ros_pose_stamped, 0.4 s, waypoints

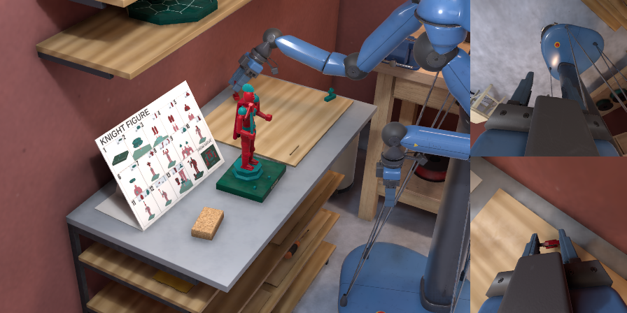R 710 -265 944, 57 29 -77, 45 -89 0, 40. L 133 216 875, -7 0 -100, 0 -100 0, 59. Base. Camera 300 1938 2170, 15 -81 -57, -98 -19 1
right_pose: {position: {x: 0.7102, y: -0.2649, z: 0.9438}, orientation: {x: -0.915, y: -0.217, z: -0.332, w: 0.078}}
right_gripper: {position: 0.0405}
left_pose: {position: {x: 0.1334, y: 0.2159, z: 0.8753}, orientation: {x: -0.999, y: 0.002, z: 0.035, w: 0.000}}
left_gripper: {position: 0.0590}
base: {forward: 0.0000, left: 0.0000, turn_left: 0.000}

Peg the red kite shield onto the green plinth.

right_pose: {position: {x: 0.6878, y: -0.1555, z: 0.9618}, orientation: {x: -0.959, y: -0.110, z: -0.260, w: 0.041}}
right_gripper: {position: 0.0305}
left_pose: {position: {x: 0.1333, y: 0.2160, z: 0.8752}, orientation: {x: -0.999, y: 0.002, z: 0.035, w: 0.000}}
base: {forward: -0.0003, left: 0.0005, turn_left: 0.000}
